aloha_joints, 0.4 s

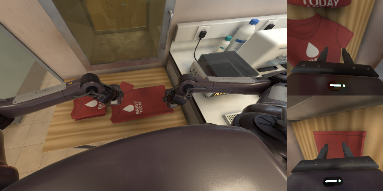R joints 63 70 -90 133 -65 -49 58, 385 -253 69, 43 -11 -90, -90 7 -44, 46. L joints 76 38 -94 115 -60 -39 53, 478 43 102, 47 -20 -86, 85 -17 51, 46. Torso joints 687. Base. Camera 120 -19 642, 50 -13 -86, -26 -97 0
[1.333, 0.658, -1.647, 2.007, -1.040, -0.676, 0.923, 0.42, 1.099, 1.228, -1.575, 2.316, -1.141, -0.856, 1.014, 0.42, 0.687, 0.000, 0.000, 0.000]

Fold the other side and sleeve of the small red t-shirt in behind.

[1.426, 0.667, -1.701, 1.995, -1.218, -0.610, 1.144, 0.42, 1.100, 1.228, -1.575, 2.316, -1.142, -0.855, 1.015, 0.42, 0.687, 0.000, 0.000, 0.000]
